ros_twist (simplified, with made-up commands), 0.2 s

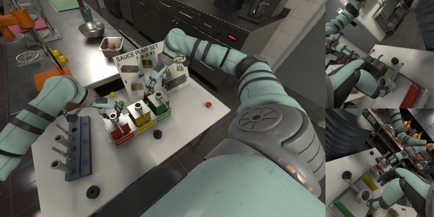R 444 -296 224, -1 0 -100, -6 100 0, 49, tips 13 8 105, 18 70 106, 3 70 105. L 440 -69 189, -1 0 -100, 26 97 0, 24, tips 12 -19 104, 18 -56 106, 3 -57 105. Base. Head -36 51. Camera 77 -47 656, 47 -37 -80, -59 -81 3

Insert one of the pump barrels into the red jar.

right_twist: {linear: {x: -0.050, y: 0.012, z: -0.019}, angular: {x: 0.00, y: 0.00, z: 0.00}}
right_gripper: {position: 0.049}
right_thumb: {thumb_x: 0.000, thumb_y: 0.000, thumb_z: 0.000}
right_index: {index_x: 0.000, index_y: 0.000, index_z: 0.000}
right_middle: {middle_x: 0.000, middle_y: 0.000, middle_z: 0.000}
left_twist: {linear: {x: 0.003, y: -0.003, z: 0.004}, angular: {x: 0.00, y: 0.00, z: 0.00}}
left_gripper: {position: 0.011}
left_thumb: {thumb_x: -0.001, thumb_y: 0.068, thumb_z: 0.017}
left_index: {index_x: 0.002, index_y: -0.040, index_z: 0.012}
left_middle: {middle_x: -0.001, middle_y: -0.021, middle_z: 0.009}
cmd_vel: {linear: {x: 0.000, y: 0.000}, angular: {z: 0.00}}
head: {pan: 0.00, tilt: 0.00}
